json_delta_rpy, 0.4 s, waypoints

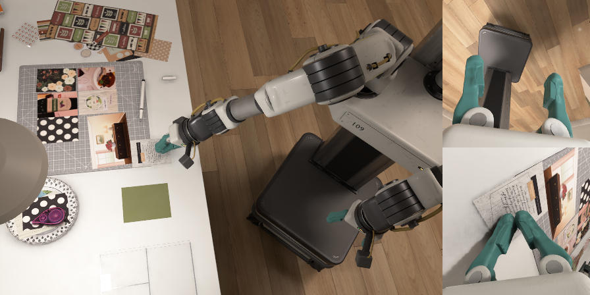R 448 -483 22, 47 -48 -74, 52 -53 67, 0. L 402 -14 177, 0 0 -100, 0 -100 0, 72. Camera 795 -218 963, -43 -14 -89, -57 80 15

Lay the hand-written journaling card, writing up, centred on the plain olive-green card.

{"right": {"position": {"x": -6.2, "y": 6.1, "z": -7.5}, "rotation": {"roll": 0.1, "pitch": 0.1, "yaw": 0.0}}, "left": {"position": {"x": 0.3, "y": -0.5, "z": -0.2}, "rotation": {"roll": 0.0, "pitch": -0.1, "yaw": 0.0}}}
